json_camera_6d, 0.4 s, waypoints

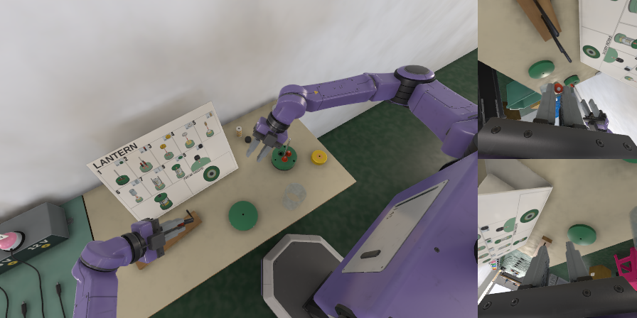R 52 -14 716, -45 68 58, 89 43 19, 30. L -174 191 625, 57 -12 82, -16 -99 -3, 13. Base. Camera 814, -3 -47 -88
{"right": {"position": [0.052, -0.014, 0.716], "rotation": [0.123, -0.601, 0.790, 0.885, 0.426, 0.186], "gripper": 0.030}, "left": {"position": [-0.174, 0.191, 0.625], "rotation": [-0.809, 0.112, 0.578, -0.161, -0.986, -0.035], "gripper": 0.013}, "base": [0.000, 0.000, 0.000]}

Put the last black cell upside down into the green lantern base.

{"right": {"position": [0.003, 0.033, 0.664], "rotation": [0.232, -0.310, 0.922, 0.774, 0.633, 0.018], "gripper": 0.030}, "left": {"position": [-0.143, 0.158, 0.610], "rotation": [-0.584, 0.215, 0.783, -0.420, -0.905, -0.065], "gripper": 0.000}, "base": [0.000, 0.000, -0.001]}
